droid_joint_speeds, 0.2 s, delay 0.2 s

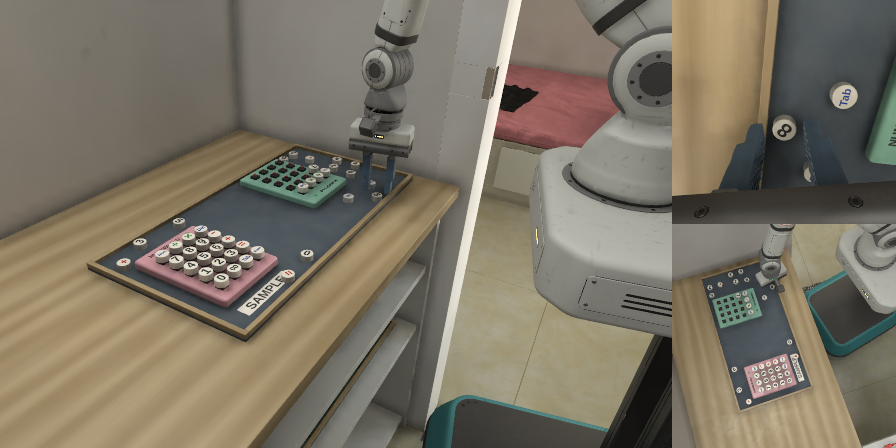R joints 20 40 128 3 13 68, 436 -124 40, -1 1 -100, 100 -1 -1, 30. Torso joints 540. Base. Camera 278 765 482, 22 -83 -51, -96 -28 4

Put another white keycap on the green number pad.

[0.00, 0.02, -0.01, 0.00, -0.02, 0.00, 0.72, 0.000, 0.000, 0.000, 0.00]
